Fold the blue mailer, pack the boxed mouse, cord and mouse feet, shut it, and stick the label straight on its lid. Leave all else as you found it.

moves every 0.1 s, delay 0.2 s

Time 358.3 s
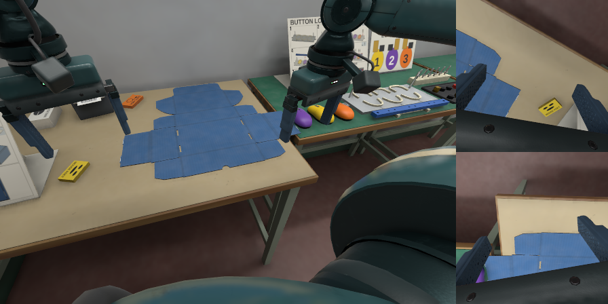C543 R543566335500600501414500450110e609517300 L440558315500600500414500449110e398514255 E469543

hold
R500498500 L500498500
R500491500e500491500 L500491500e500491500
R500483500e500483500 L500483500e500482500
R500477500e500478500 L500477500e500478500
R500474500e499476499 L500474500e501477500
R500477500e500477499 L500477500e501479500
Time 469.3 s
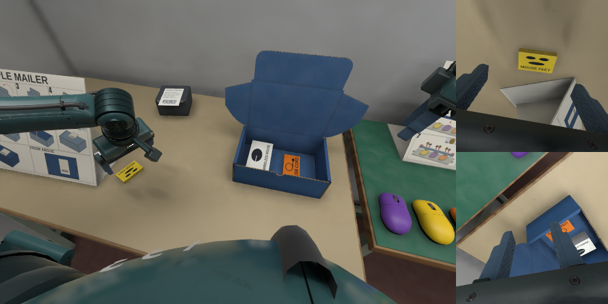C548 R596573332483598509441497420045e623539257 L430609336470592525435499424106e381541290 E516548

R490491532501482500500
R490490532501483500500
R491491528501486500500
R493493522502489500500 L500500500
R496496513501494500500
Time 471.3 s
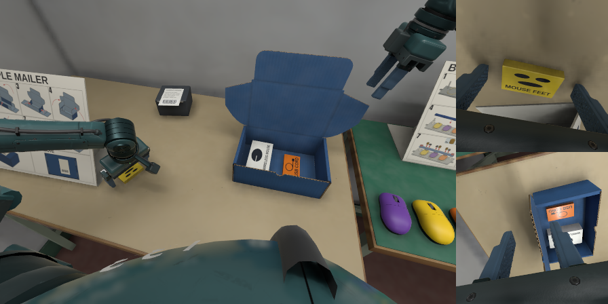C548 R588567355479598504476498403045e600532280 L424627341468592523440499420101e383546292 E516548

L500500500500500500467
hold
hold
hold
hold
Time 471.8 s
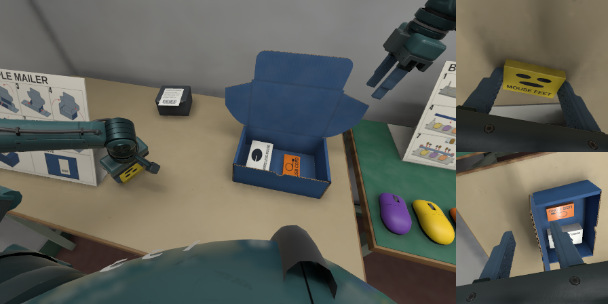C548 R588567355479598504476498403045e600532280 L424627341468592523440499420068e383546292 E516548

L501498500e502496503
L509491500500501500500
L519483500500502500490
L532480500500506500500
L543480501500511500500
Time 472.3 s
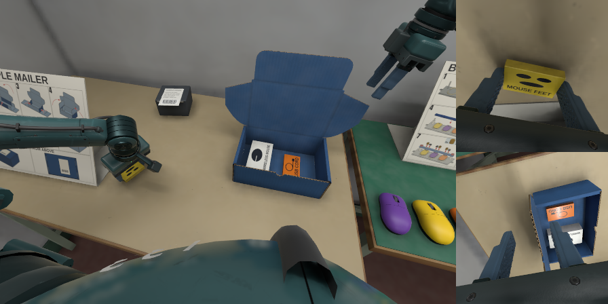C548 R588567355479598504476498403045e600532280 L430622341469592524438500421067e385544295 E516548

L548481501500514500500
L548484500500515500500
L549485500500515500500e527497526
L550485500500515500500e529495526
L549485501500515500500e532497524
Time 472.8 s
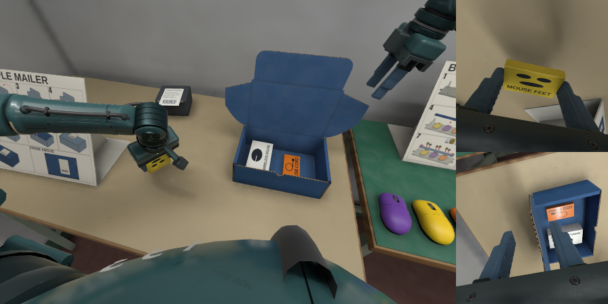C548 R589567355479598504476498403045e601532280 L454613341475592531421499439067e397544308 E516548

L549486501499515500500e532497522
L549485500499516499500e532495519
L549484500500516499500e535492518
Re500498499 L548484501500515500500e536493515
L549484501500515500500e537494514
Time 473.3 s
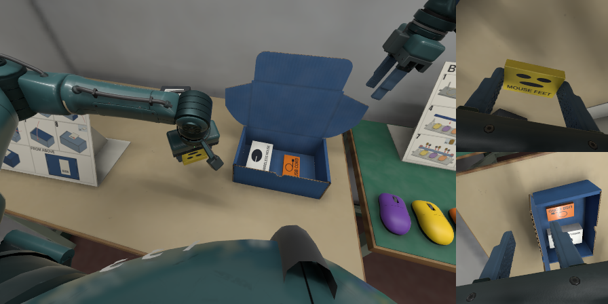C548 R589567355479598504476499403045e600531280 L482604341486592536406499465067e416541320 E516548

L550488501500515499500
L550494500500515499500
L551499501500515499500
L552504500500515500500
L552506500501515499500e540502502
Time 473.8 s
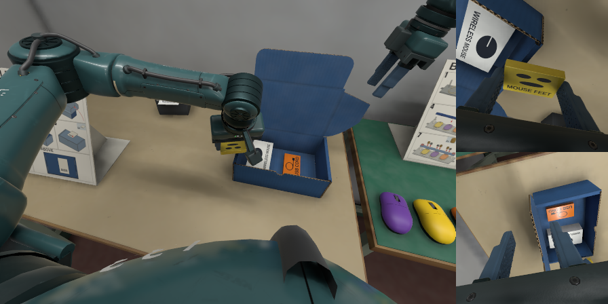C548 R588566355479598504476498403045e600530280 L509599341497592538400499493067e437539326 E516548

Re500499501 L551507500501515499500e538502499
L550509500500515499500e538504498
L550509501500514499500
L549507501500509499500
L542507500
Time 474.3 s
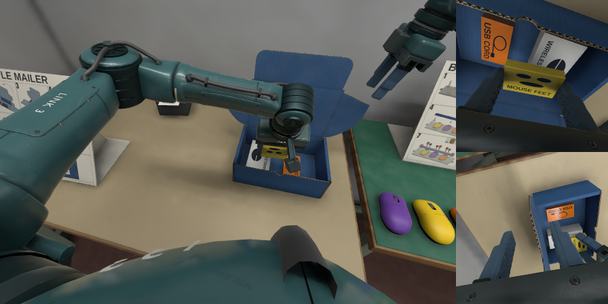C548 R588567355479598504476498403045e601531280 L538603341508592538402499521067e460542325 E516548

L524505500
L507502500
hold
hold
hold
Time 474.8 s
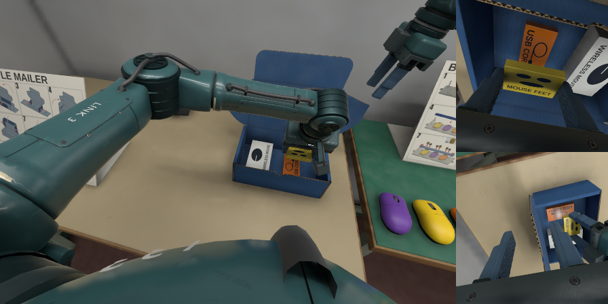C548 R589567355479598504476498403045e601531280 L550605341509592538403500524067e471544322 E516548

hold
hold
R499500501
hold
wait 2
L502515505
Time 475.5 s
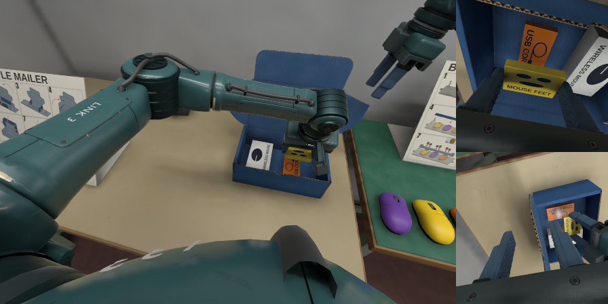C548 R588567356479598504476498403045e600531280 L550605341509592538403500524067e471544322 E516548

L503531510
L502535507e506516496
L501531503e505513496
L500523500
L500516499500500500517
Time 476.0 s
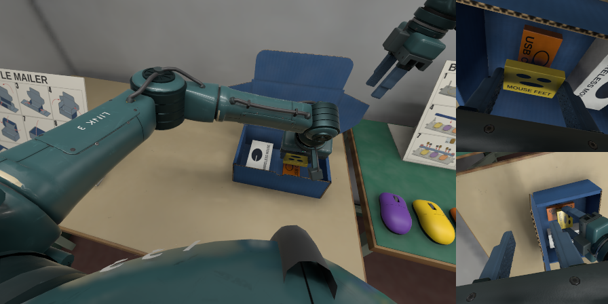C548 R588567356479598504476498403045e600531280 L550619345509592538403500523067e473551320 E516548

L500508500
hold
hold
hold
hold
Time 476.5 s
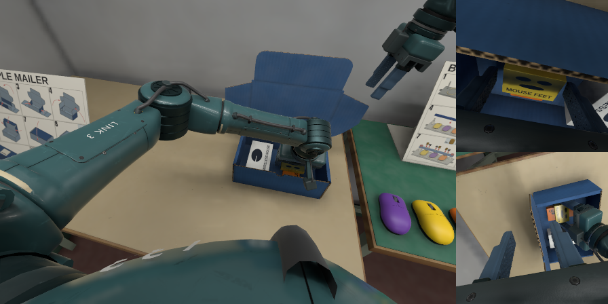C548 R588567356479598504476498403045e600531280 L550624344509592538403500524084e473554320 E516548

hold
hold
L500499500
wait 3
L494486501501507498497
L487473502503515495500
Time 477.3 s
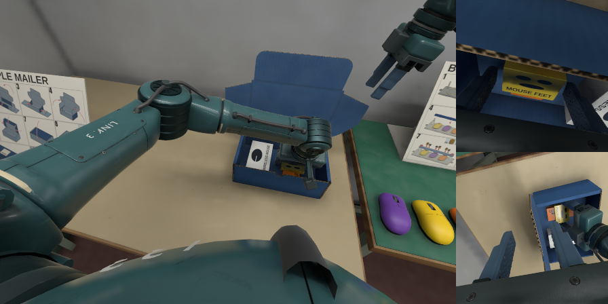C548 R588567356479598504476498403045e600531280 L550624344509592538403500523084e473554320 E516548

L481472504503517494497
L476476505503517495493
L474480505503517495500e453487506
L472483506502516495497e451486503
L471486507502516495500
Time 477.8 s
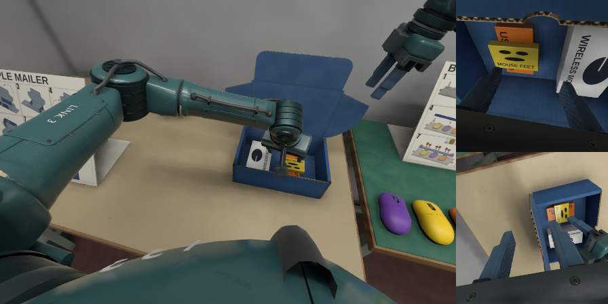C548 R588568356479598504476498403045e600531280 L539610346529588537415506552074e450547326 E516548

L470487507503517495497
L470486508503517494500
L470488508503516494496
L470489509503516495500
L469489509502517495497
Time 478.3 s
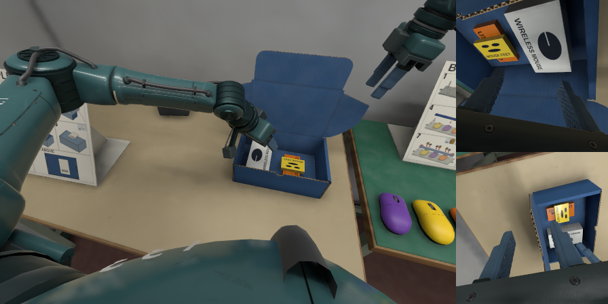C548 R588567356479598504476498403045e600531280 L521602351551581528439511579064e424542322 E516548

L470489510502517495500
L471489511503517495497
L471489512503517495500
L471489513503517495496
L472489515503517494500
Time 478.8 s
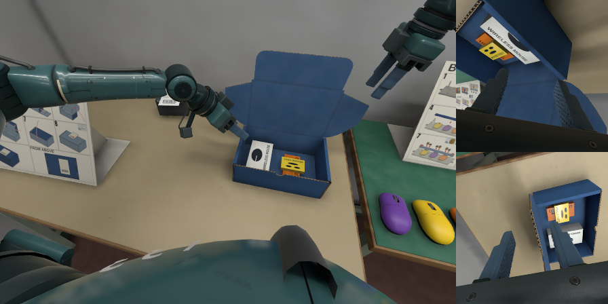C548 R588567356479598504476498403045e600531280 L506596356564575515465511593058e405543314 E516548

L474488517503517494497e492504494
L478487520504518495500e501504500
L482486523504518495496e510507506
L489486526503517494500e521505514
L496485528503517494500
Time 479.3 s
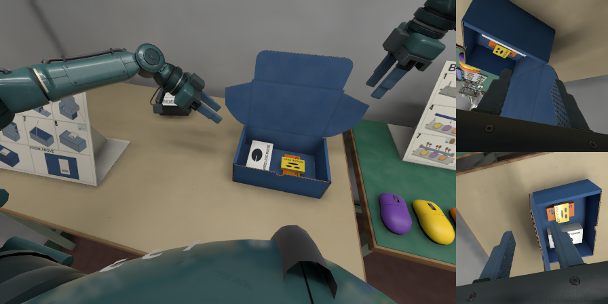C548 R588567356479598504476499403045e600531280 L493589366573568496498507600047e403547312 E516548

L502486527503515495500
L504489523503513496500
L503493513502507498500
L501498504501502500497
hold
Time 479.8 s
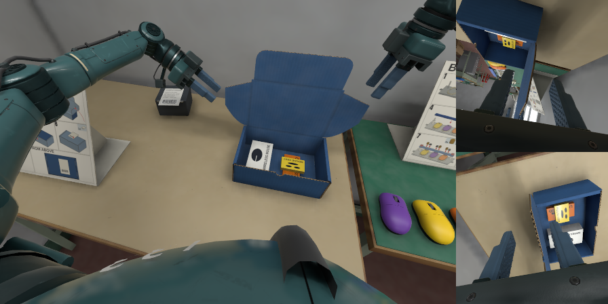C548 R588567356479598504476498403045e600531280 L492582378576562480524502597047e420547321 E516548

L500501501500499500500
hold
L500500500
hold
hold
R497514500 L511509497
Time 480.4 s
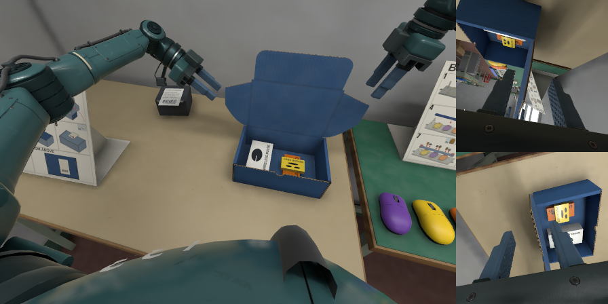C548 R588567356479598504476498403045e600531280 L493582379576562480523502597044e421547321 E516548

R494527501 L521517494
R494529501 L523518493
R495524501 L520515495
R495522500 L518514495
R496521500 L516513496
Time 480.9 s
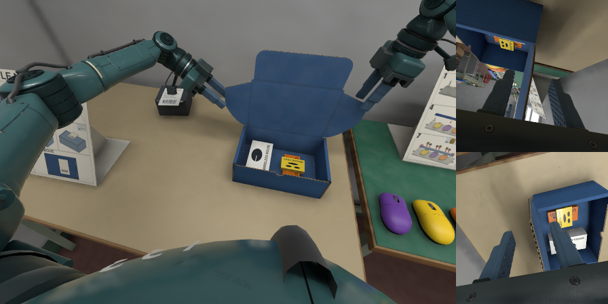C548 R585580356479598504476498403045e602537280 L503590376576562480524502597044e424551322 E516548

R498513500 L510508497
R499504500
L499500500
R499499500500499500460 L499500501500500500460
R500500500500499500460 L500500500500500500460e500497501
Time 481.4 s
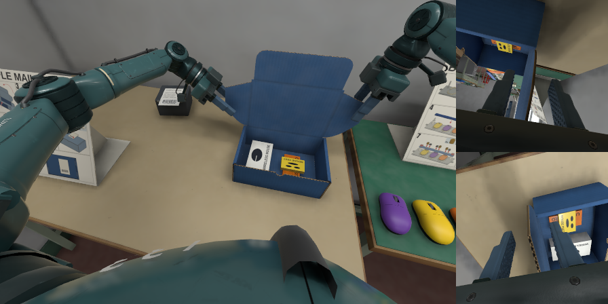C548 R585584356479598504476499403045e602541280 L506593375576562480523502597044e426553322 E516548

R500500500500500500460 L500500500500500500460e500496501
R500500500500500500465 L500500500500500500467
L500500500
hold
hold
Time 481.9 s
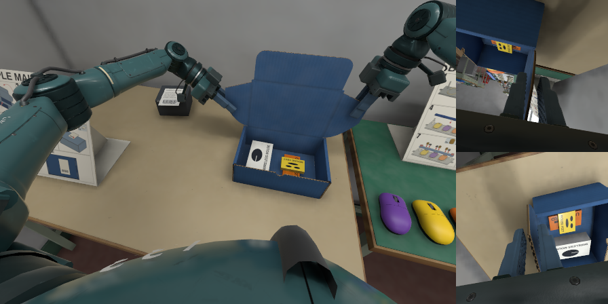C548 R584584356479598504476499403008e602540280 L506593375576562480524502597006e426552322 E516548

hold
R500500500500502500500 L500500500500499500500
R499500497500508500500 L500500497500492500500
R498500494500515499500 L499500494500485501500
R496500492500518499500 L499500492500482501500
